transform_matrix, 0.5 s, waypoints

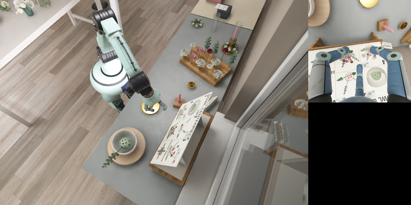R 482 -200 327, 23 16 -96, 51 82 26, 57, tips 0 -37 147, 32 18 146, -32 18 147. Base. Camera 760 -616 1236, -30 40 -87, 87 49 -7
matrix: -0.829 0.512 0.226 0.482 0.551 0.818 0.164 -0.200 -0.101 0.261 -0.960 0.327; gripper: 0.057; thumb: 0.000 -0.037 0.147; index: 0.032 0.018 0.146; middle: -0.032 0.018 0.147
base: 0.000 0.000 0.000

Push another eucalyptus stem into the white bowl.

matrix: -0.719 0.639 0.272 0.550 0.695 0.668 0.266 -0.009 -0.011 0.380 -0.925 0.335; index: 0.031 0.018 0.146; middle: -0.031 0.018 0.147
